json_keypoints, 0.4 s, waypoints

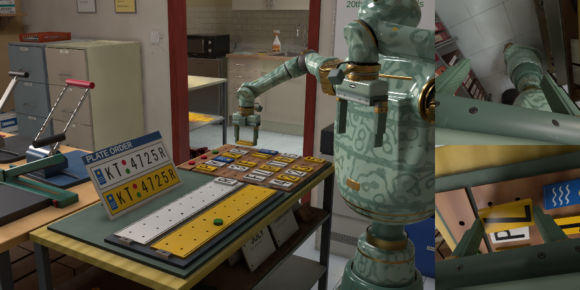R 153 -710 62, 2 0 -100, -62 79 -1, 75. L 364 266 357, 0 0 -100, 0 -100 0, 110. Base. Camera 1031 1072 629, -37 -89 -28, -92 39 -1
{"right": {"points": [150.7, -710.6, 182.0, 181.9, -747.7, 62.4, 123.4, -672.9, 61.7]}, "left": {"points": [364.5, 265.6, 476.8, 364.2, 200.7, 356.8, 364.2, 330.7, 356.9]}, "base": [0.0, 0.0, 0.000]}

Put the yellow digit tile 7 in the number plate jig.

{"right": {"points": [208.7, -629.9, 194.7, 249.0, -646.5, 75.1, 171.8, -611.0, 74.3]}, "left": {"points": [364.6, 266.0, 476.9, 364.3, 200.9, 356.9, 364.3, 330.9, 356.9]}, "base": [0.1, 0.0, 0.000]}
